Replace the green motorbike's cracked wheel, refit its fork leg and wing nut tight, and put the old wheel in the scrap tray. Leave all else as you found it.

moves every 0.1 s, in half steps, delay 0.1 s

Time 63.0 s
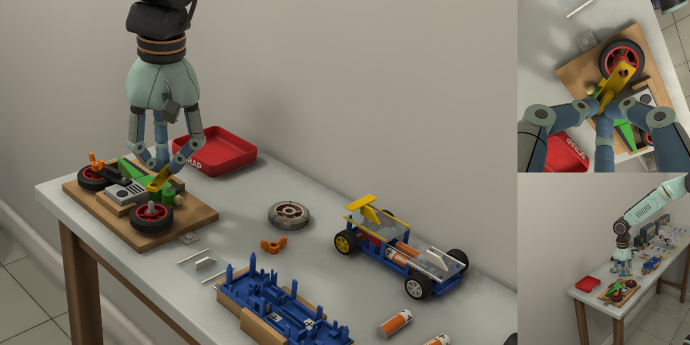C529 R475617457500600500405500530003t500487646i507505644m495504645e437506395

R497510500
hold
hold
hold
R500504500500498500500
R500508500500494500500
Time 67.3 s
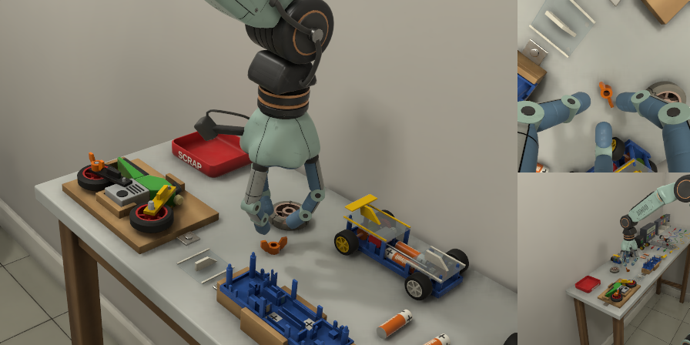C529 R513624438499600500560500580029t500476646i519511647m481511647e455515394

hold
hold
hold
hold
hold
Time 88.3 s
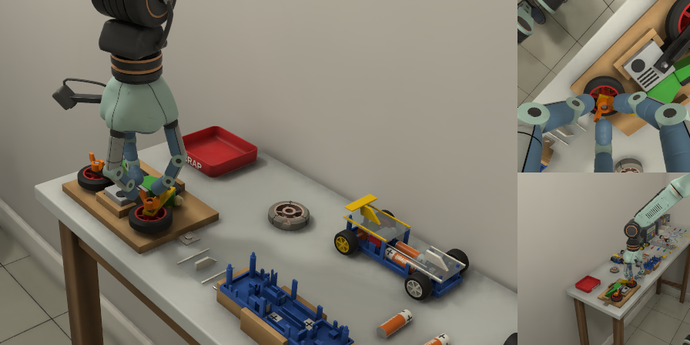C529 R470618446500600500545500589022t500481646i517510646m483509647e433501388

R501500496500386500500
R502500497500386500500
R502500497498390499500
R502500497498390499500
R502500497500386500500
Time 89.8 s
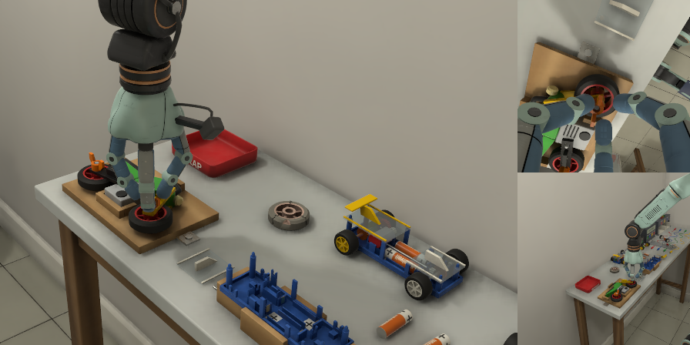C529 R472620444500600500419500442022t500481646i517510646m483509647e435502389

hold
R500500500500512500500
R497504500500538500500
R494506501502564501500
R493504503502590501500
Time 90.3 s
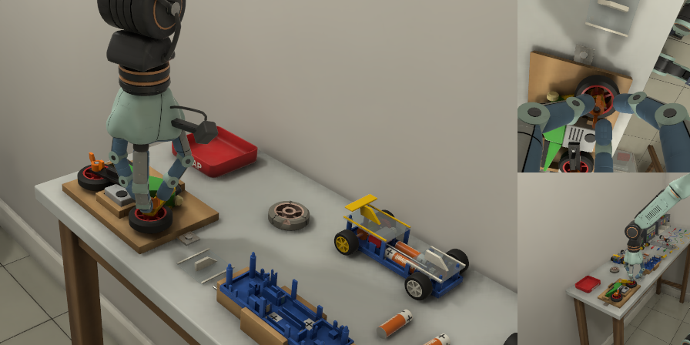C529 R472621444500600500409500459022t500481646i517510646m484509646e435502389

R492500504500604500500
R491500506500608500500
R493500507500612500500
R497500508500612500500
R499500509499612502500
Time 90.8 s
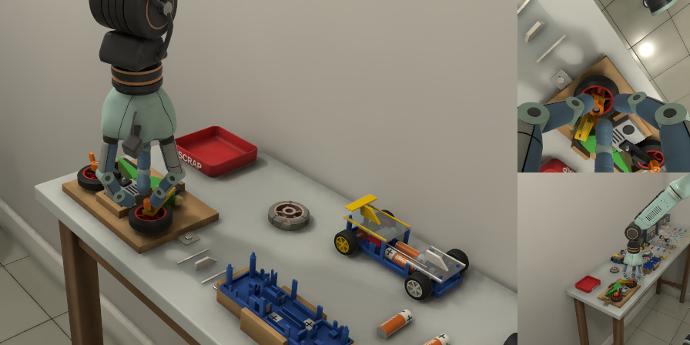C529 R470621445501600500416500554022t500480646i517510646m484510646e434502389

R499500509500610503500
R501500508502612501500
R504500508500612500500t500501500
R504500508500612500500m499499500
R505500506500610500500
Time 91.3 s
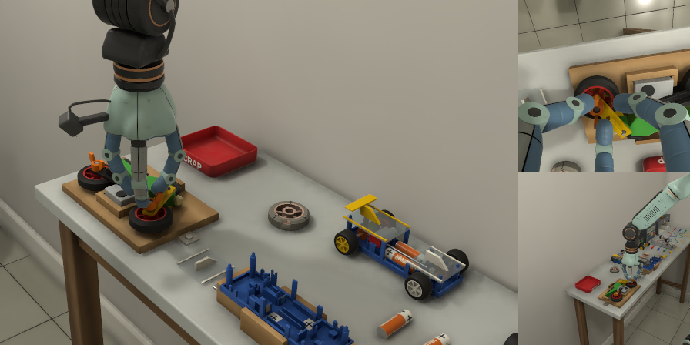C529 R470621448500600500504500600022t500481646i517510646m484510646e435503391

R506500505500612500500t500501500
R508500503502612501500
R509500501502610501500
R510500500500612500500
R508500499500612500500t500501500
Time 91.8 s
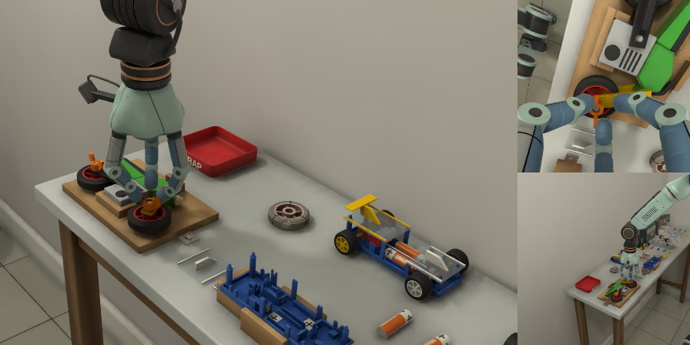C529 R472621449500600500589500546022t500481647i517510646m483510646e436503392

R508500496500612500500
R508500496502612501500
R506500495502612501500m500499501
R504500491500612500500
R503500490500612500500
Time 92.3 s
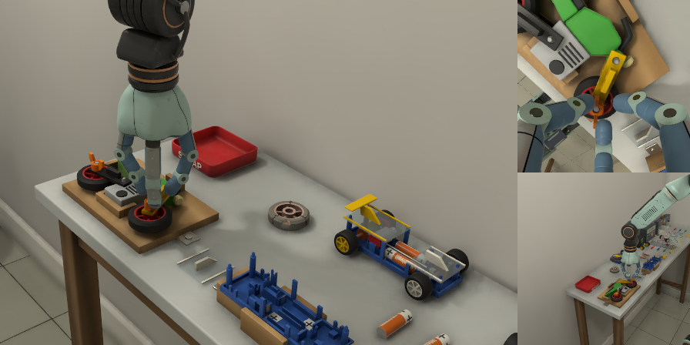C529 R474621447500600500584500447022t500481647i517510646m483510647e437504392

R501500491500612500500
R499500492500610500500
R497500493500606500500m499499499
R497500493500588500500
R498500496500552500500
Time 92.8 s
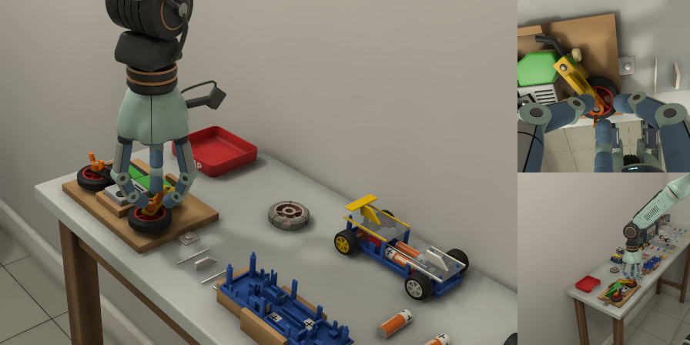C529 R474621445500600500500500400022t500481647i517510646m483509647e436503390

R500498500500494500500t500501499
R502494504500444500500
R504490508500410500500m500501500
R503490510500394500500t500499500m501501500
R500490510500388500500
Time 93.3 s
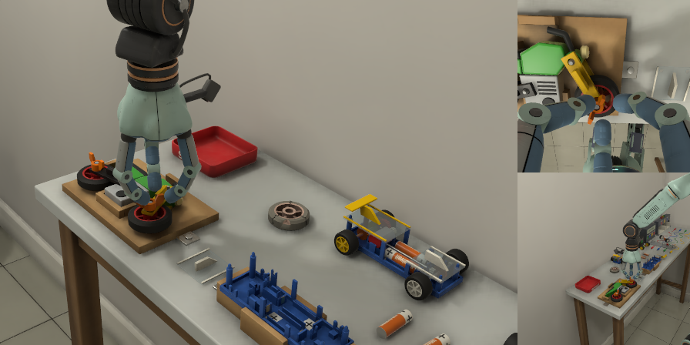C529 R475620446500600500534500406022t500482646i517510646m483509646e436503390

R499492509500386500500
R498496506500386500500
R498500503500388500500
R498500503500388500500
R498500503498386499500
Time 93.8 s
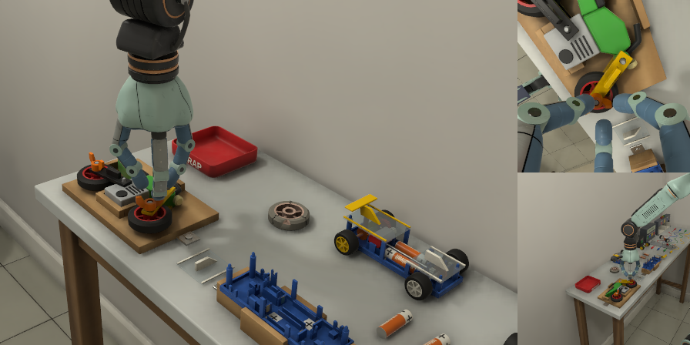C529 R474618448499600500599501483022t500481646i517510646m484509646e436503391

R498500503498386499500
R495500504500388500500
R496500502500390500500
R496500502500388500500
R496500502500386500500
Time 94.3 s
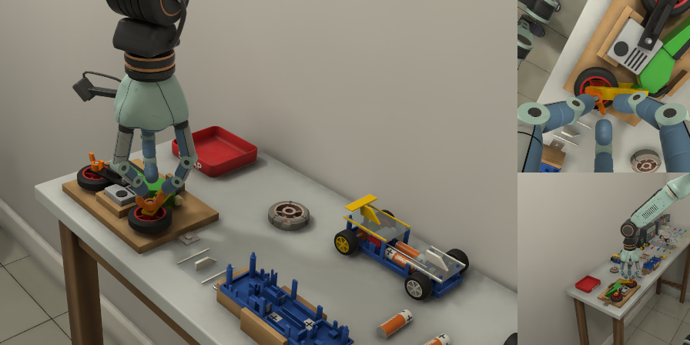C529 R473618448500600499563500578022t500481646i517510646m484509646e435503391

R497500500500386500500
R497500500500390500500
R496500499500388500500
R494500501500388500500
R496500499501388498500
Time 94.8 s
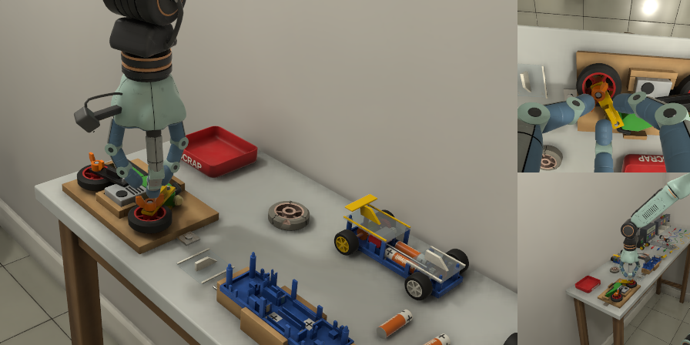C529 R472618449500600500463500593022t500481646i517510646m484509646e435503391

R496500499501386498500
R496500499498388499500
R497500500498388499500
R497500498500386500500
R495500496500388500500
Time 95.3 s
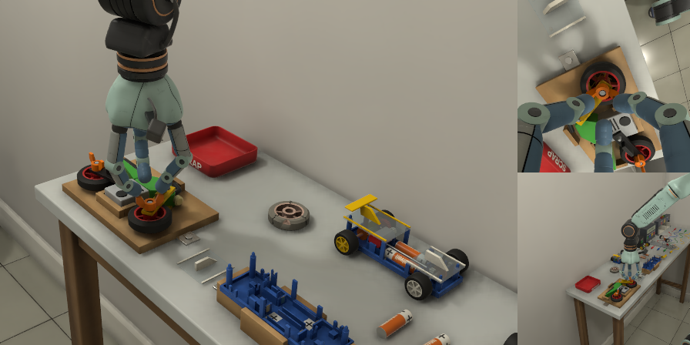C529 R471618448500600500401500512022t500481646i517510646m484509646e435502390

R494502495501398498500
R495510496501420498500
R498514496500448500500
R500510497500476500500
R500502500500494500500
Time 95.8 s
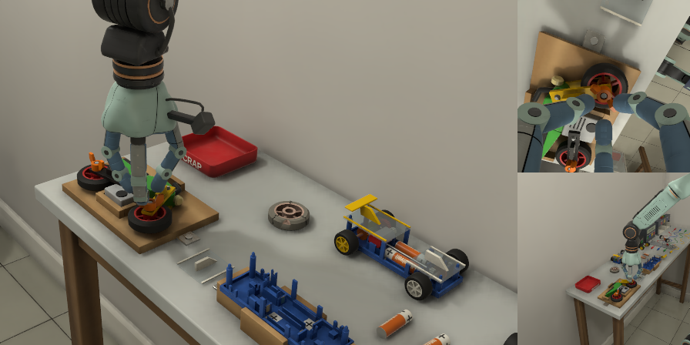C529 R470620447500600500418500443022t500481646i517510646m484509646e434502390

hold
R500500500
R502502501500512500500
R503504502500538500500
R504504505500566500500
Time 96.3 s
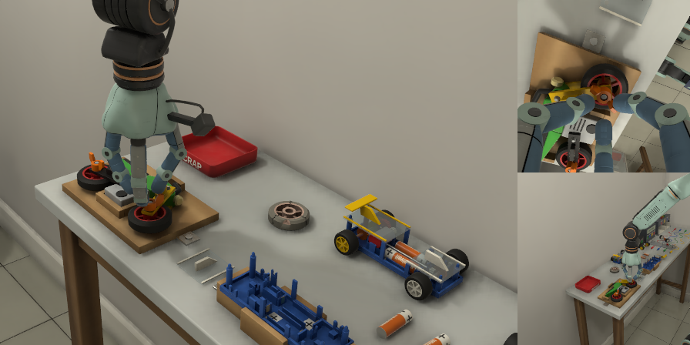C529 R470621448500600500414500449022t500481646i517510646m484509646e435502391

R504502505500592500500
R506502505499608502500
R508502503499612502500i499500500
R509500501500616500500
R510500500500614500500
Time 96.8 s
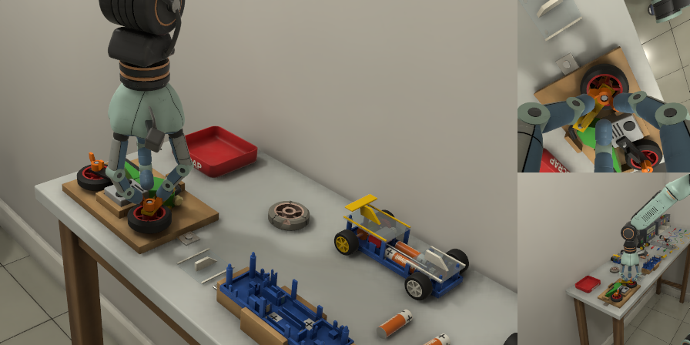C529 R472621449500600500407500538022t500481646i517510646m484509646e436503392

R510500497502614501500t500500501
R508500496502614501500
R506500495500616500500i498500500
R505500494500614500500
R505502494500614500500
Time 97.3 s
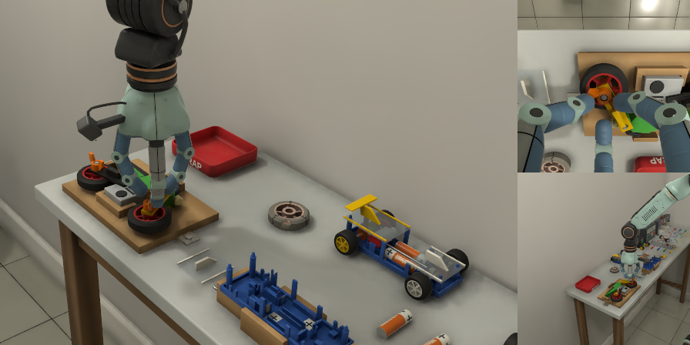C529 R474621448500600500490500599022t500481647i517509647m484509646e436504392

R503500492500614500500
R501500491502616501500t500500499
R499500492502614501500
R497500490500614500500
R494502491499616502500
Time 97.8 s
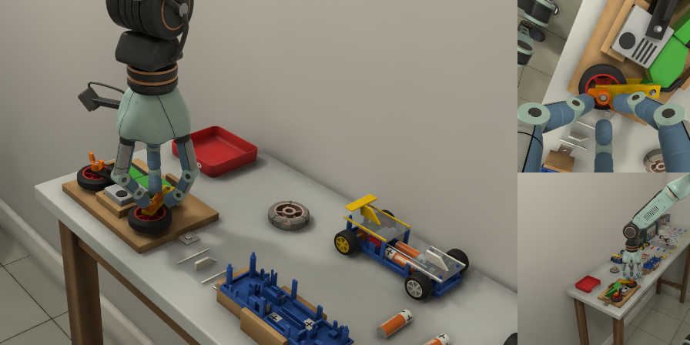C529 R474621445500600500583500556022t500481646i516509647m484509646e436503391

R494502495502606501500
R495502496500588500500
R495502496500568500500
R496502499500550500500
R496502499500540500500
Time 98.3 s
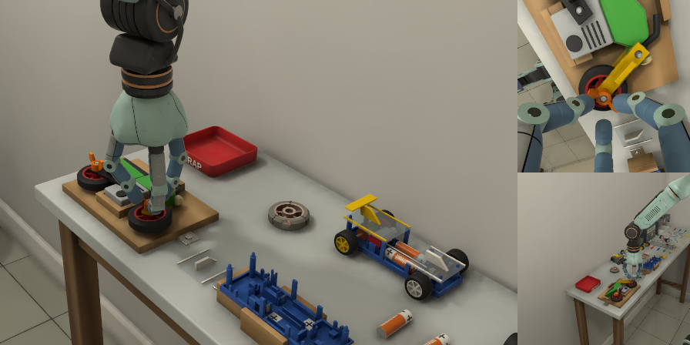C529 R473622444500600500597500477022t500481646i516510647m484509646e436502390

R497502498500536500500t500501500
R498502499500536500500
R497500500500536500500
R497500500500538500500
R497500500500536500500t500500501i499500499
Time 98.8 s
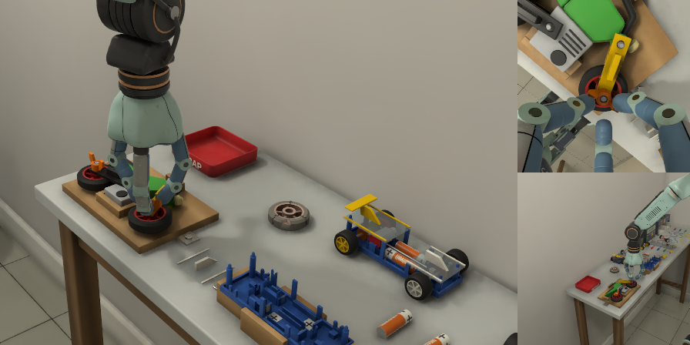C529 R472622444500600500583500445022t500481646i517509647m484509646e435502390

R497502500502536501500
R497502500502538501500
R497500500500538500500t500499500
R498500503500536500500
R498502503500536500500i495501499
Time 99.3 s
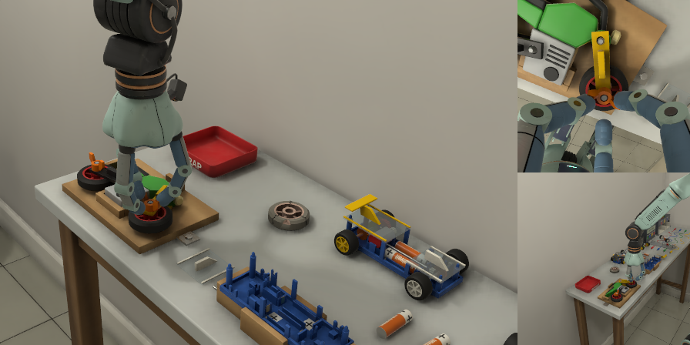C529 R471622444500600500559500419023t500482647i519509647m484509646e435502389

R498502503500538500500
R499500502500538500500i494501498
R499500502500536500500i493501498
R500500503500538500500t500498501i491501498
R500500503500538500500i490502498
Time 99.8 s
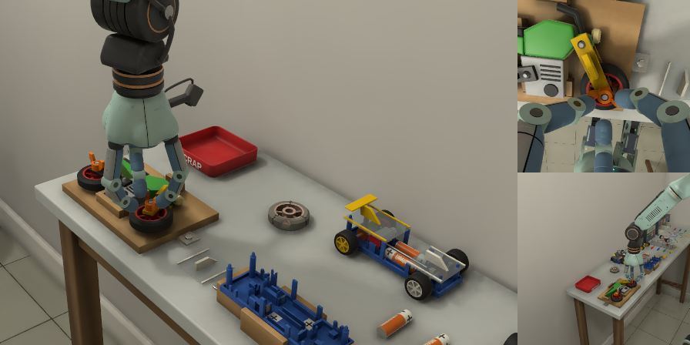C529 R470622444500600500529500404024t500482646i522509647m484509646e435502390

R500500503500534500500i488502497
R503502502500526500500i487502497
R501500498500494500500t500497500i485502496
R501500498i484502496
R503500500500496500500t500496501i484502496
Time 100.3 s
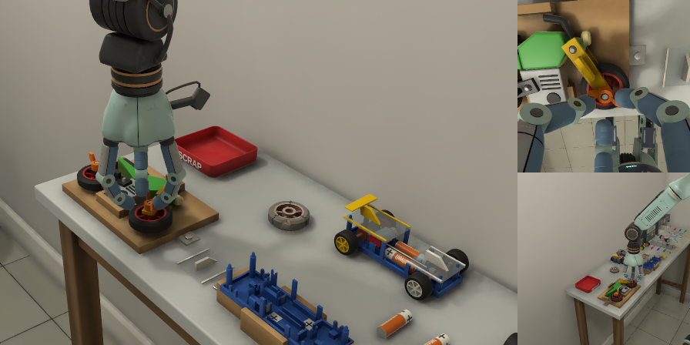C529 R470622445500600500516500401024t500482646i521509647m484509646e435502390

R502500501i484502495
Ri483502495
R502500501500498500500t500489501i488506495m494503500
R503498500500474500500t500475500i500513496m484509500
R506496499500446500500t500470500i504516497m484509500
R507494497503434500500t500472499i507516498m488507500
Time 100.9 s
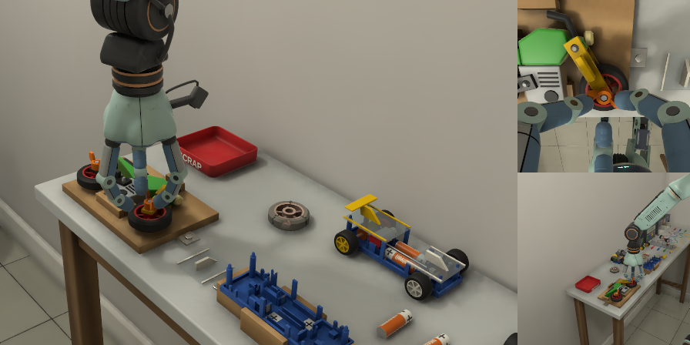C529 R470621445500600499525499403033t500475646i520511646m478513647e435502390

R508490496503436500500t500496500i512504501
R507474497500462500500t500507501i510497502
R510460503500492500500t500509501i507495502
R541464512500514500500t500505500
R575480519500528500500
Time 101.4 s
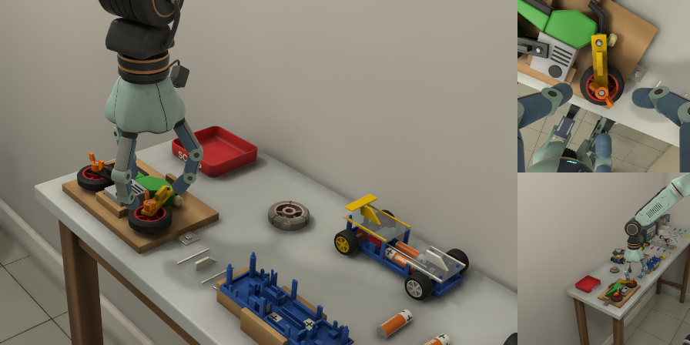C529 R472616444500600501562501421063t500459647i532521646m466519647e433501387

R596494525499536502500t500501500
R597498526500538500500
R597500526498538499500
R596502525500536497500
R596504525501536498500
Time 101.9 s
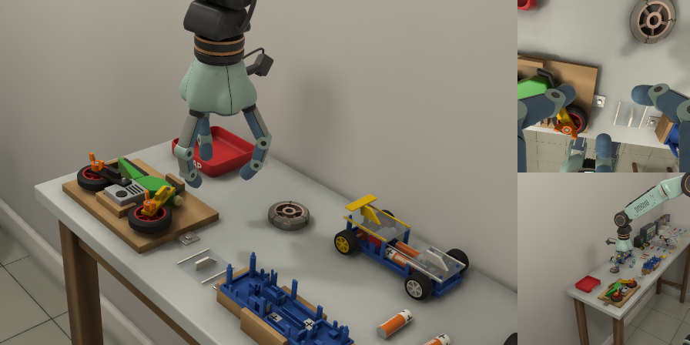C529 R496613451499600500534500406062t500461646i534520646m466519647e445509395

R594510524501536498500
R579536520501530498500
R555558515501520498500
R529560508501510498500
R509548501
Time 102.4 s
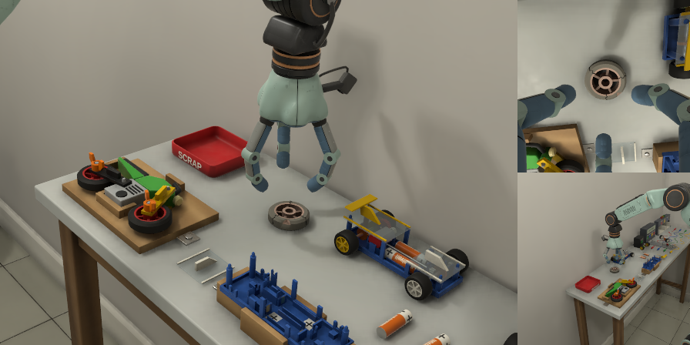C529 R518620457499600500506500400062t500461646i534520646m466519647e459524403

R500526500
R497508500500500500500
hold
R500500500
hold
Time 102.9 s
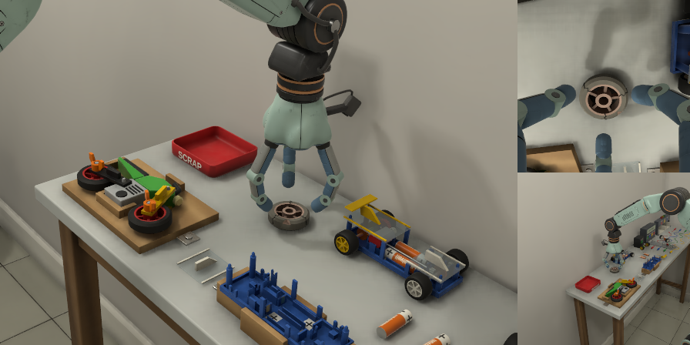C529 R519627457500600500505500400062t500461646i534520646m466520647e461527405

R500504500
R499508502
R497510500
R498510499
R500510500
R500510500
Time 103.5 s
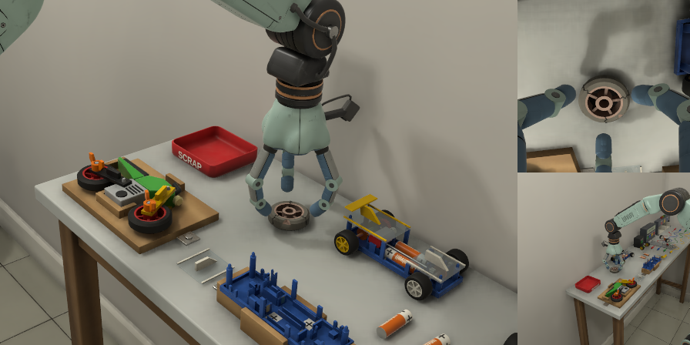C529 R519629457500600500505500400062t500461646i534520646m466520647e461528405

R500510500
R500510500
R500510500
R500510500
R500510500
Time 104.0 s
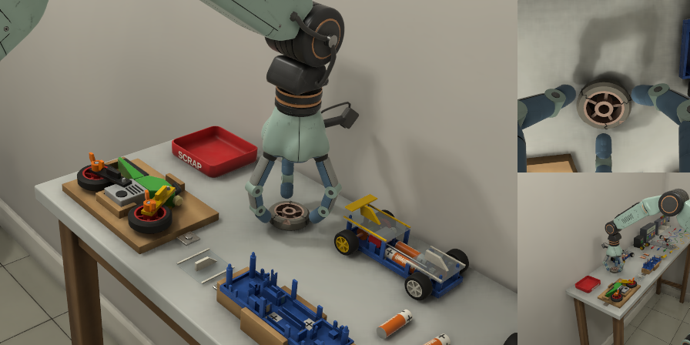C529 R519631457500600500505500400062t500461646i534520646m466520647e461529406

R500510500
hold
hold
hold
Rt500505500i496498500m504498500
hold
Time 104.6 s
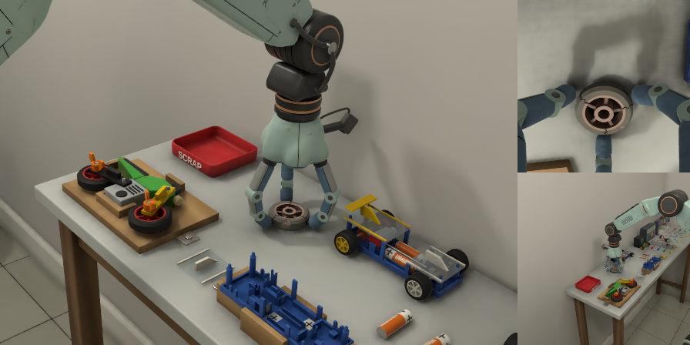C529 R519633457500600500505500400062t500461646i534520646m466520647e462530406

Rt500505500i496498500m504498500
Rt500502500i500499500m504498500
Ri498498499m503498499
Rt500505498i493495498m507496498
Rt500509498i488493497m510494497
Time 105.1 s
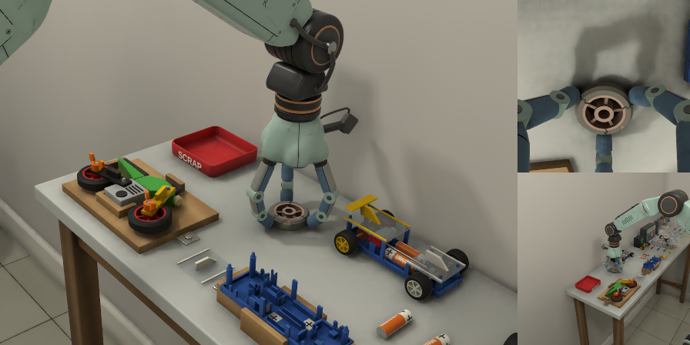C529 R519633457500600500505500400055t500465647i531518646m470518647e462530406

Rm510494497
Rt500509498
hold
hold
R500474500m510494497
R498444503498498499500
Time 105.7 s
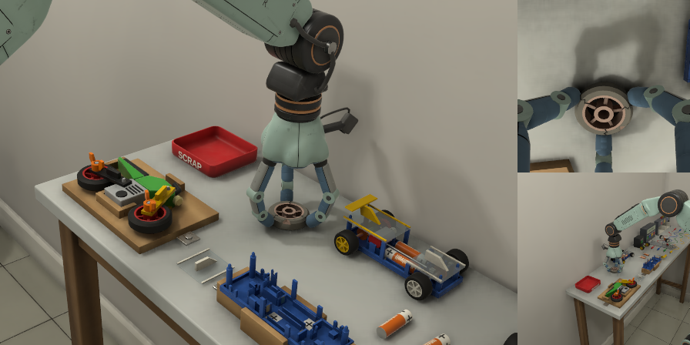C529 R519633457500600500505500400052t500466647i530518646m470517646e462530406

R489420515498488499500
R478416531500474500500
R460444555500454500500
R443476579500436500500
R434496591500428500500
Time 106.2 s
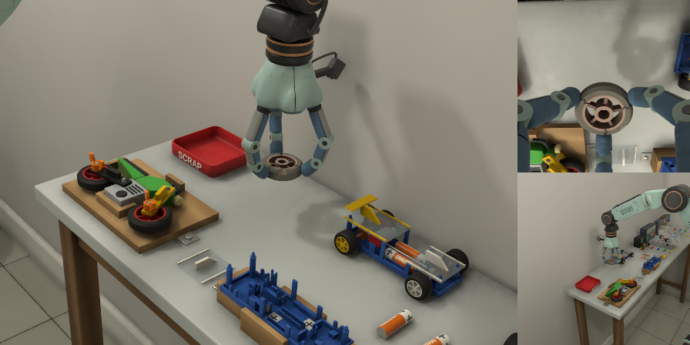C529 R514616464500600500524500403052t500466647i530518646m470517646e456524406

R434500591500426500500
R434500591500424500500
R434504591500426500500
R439516584500432500500
R447530573502440501500
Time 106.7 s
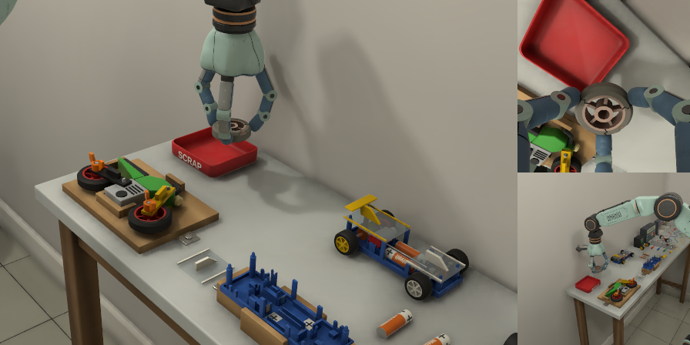C529 R496615488501600500581499441052t500466647i530518646m470517646e450531418

R468542544502462501500
R487548518
R498532503500498500500
hold
hold
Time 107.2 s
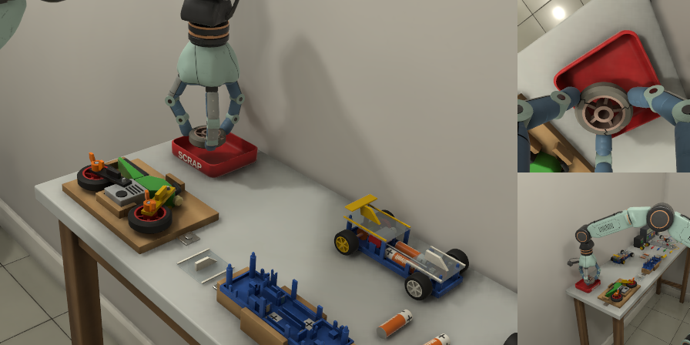C529 R488625499500600500595500468052t500466647i530518646m470517646e448539426

R501498498502500501500
hold
hold
R502514501
R504526501
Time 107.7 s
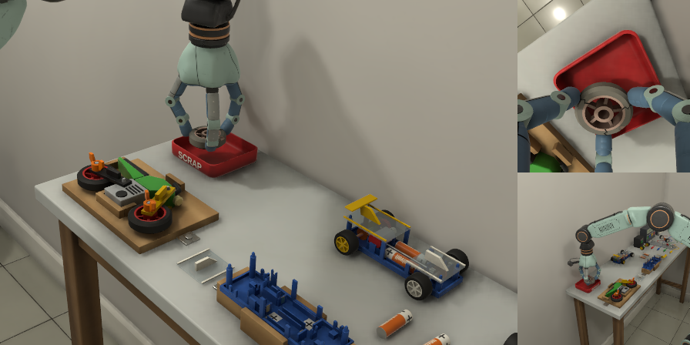C529 R488625499500600500595500468052t500466647i530518646m470517646e448538425

R504530501
R503526500
R500520500
R500516500
hold
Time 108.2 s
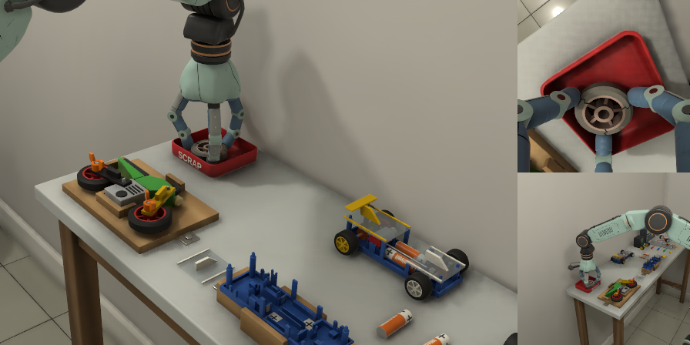C529 R489632499500600500595500468052t500466647i530518646m470517646e449542427

hold
Rt500506498i492495498m507495498
Rt500502499i497498499m503498499
Rt500499500i501501500m499501500
Rt500497500i503502500m497502500
Rt500497500i503502500m497502500
Ri502501500
R500496500t500498500
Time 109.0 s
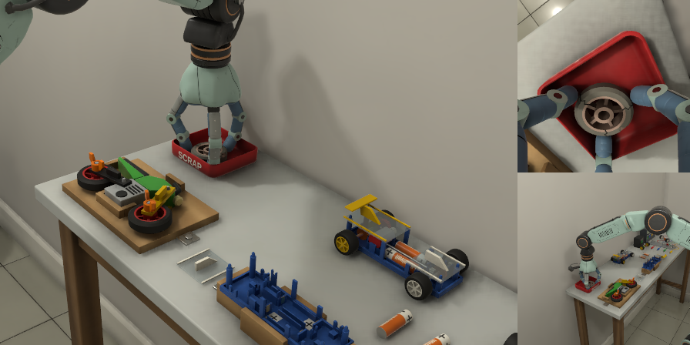C529 R489633499500600500595500468059t500462646i533520646m467519646e449542427

R500474500t500499500
R500448500
R498422496502500497500
R492406487509500494500
R483406473521500488500
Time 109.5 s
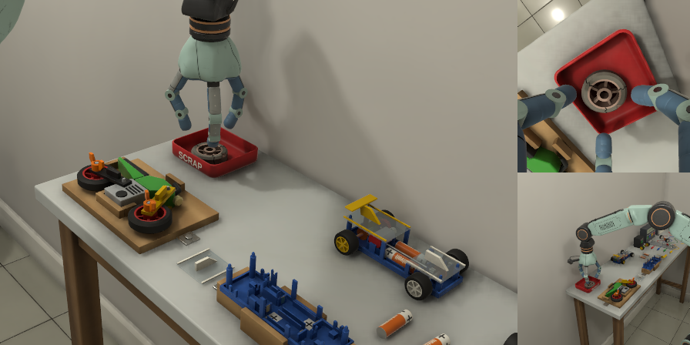C529 R489620498501600502595499468061t500461646i533520646m467519646e448537425

R474416457531500481500
R469432448536500477500
R467444447538500475500
R466452448536500477500
R469458451535500479500
